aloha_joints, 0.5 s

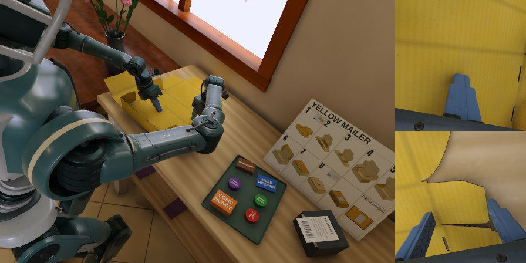R joints 80 19 -90 54 -93 80 -145, 594 -139 30, 0 6 -100, 1 -100 -6, 72. L joints 72 33 -90 91 -103 50 -126, 521 41 17, 24 -45 -86, -13 -89 44, 0. Torso joints 360. Base. Camera -76 -538 773, 60 36 -71, 66 -73 18
[1.252, 0.574, -1.574, 1.588, -1.804, 0.866, -2.192, 0.00, 1.390, 0.326, -1.568, 0.948, -1.627, 1.396, -2.531, 0.65, 0.360, 0.000, 0.000, 0.000]

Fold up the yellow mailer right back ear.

[1.234, 0.556, -1.586, 1.555, -1.802, 0.860, -2.207, 0.00, 1.435, 0.282, -1.517, 0.955, -1.575, 1.421, -2.497, 0.56, 0.359, 0.000, 0.000, 0.000]
